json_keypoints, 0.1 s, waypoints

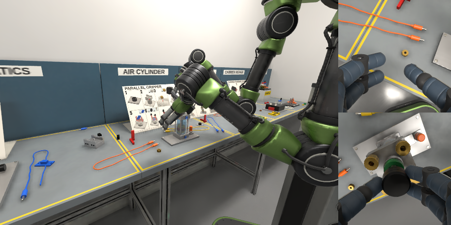R 465 -159 209, -3 -2 -100, -87 -49 4, 23, tips 0 -20 145, 12 20 147, -12 19 146. L 481 69 172, 56 -21 -80, -35 -94 0, 22, tips 0 20 146, 12 -19 147, -12 -19 147. Base. Camera 331 616 388, 25 -93 -29, -96 -26 3
{"right": {"points": [469.3, -156.5, 328.4, 484.0, -148.1, 207.7, 446.5, -169.2, 209.4], "thumb": [0.0, -20.3, 144.9], "index": [11.5, 20.4, 146.6], "middle": [-11.5, 19.5, 146.4]}, "left": {"points": [413.4, 94.0, 268.3, 473.4, 49.6, 172.0, 487.8, 88.7, 172.0], "thumb": [0.0, 19.8, 145.5], "index": [11.5, -18.9, 146.7], "middle": [-11.5, -19.2, 146.7]}, "base": [0.0, 0.0, 0.000]}

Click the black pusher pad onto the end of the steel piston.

{"right": {"points": [468.2, -156.1, 314.8, 477.8, -151.6, 194.5, 453.0, -165.4, 195.3], "thumb": [0.0, -9.3, 140.7], "index": [11.5, 10.8, 143.1], "middle": [-11.5, 10.2, 143.5]}, "left": {"points": [412.6, 94.6, 267.4, 473.4, 50.1, 171.7, 487.7, 89.4, 171.6], "index": [11.5, -18.8, 146.1], "middle": [-11.5, -19.1, 146.7]}, "base": [-0.1, -0.5, 0.001]}
